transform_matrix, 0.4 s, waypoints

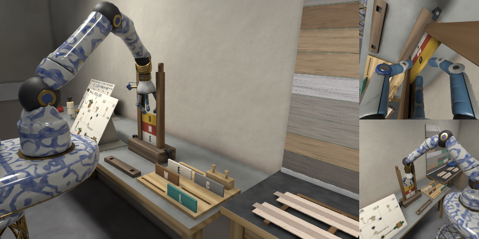R 580 165 196, 11 -1 -99, 99 -4 11, 41, tips 0 -23 146, 27 16 146, -26 16 147. Base. Camera -173 -824 497, 67 69 -27, 72 -70 2
matrix: 0.036 0.994 0.105 0.580 0.999 -0.036 -0.010 0.165 -0.006 0.106 -0.994 0.196; gripper: 0.041; thumb: 0.000 -0.023 0.146; index: 0.027 0.016 0.146; middle: -0.026 0.016 0.147
base: 0.000 0.000 0.000

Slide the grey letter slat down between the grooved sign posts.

matrix: 0.037 0.994 0.103 0.538 0.999 -0.036 -0.011 0.150 -0.007 0.103 -0.995 0.206; gripper: 0.036; thumb: 0.000 -0.025 0.146; index: 0.022 0.013 0.146; middle: -0.022 0.012 0.147
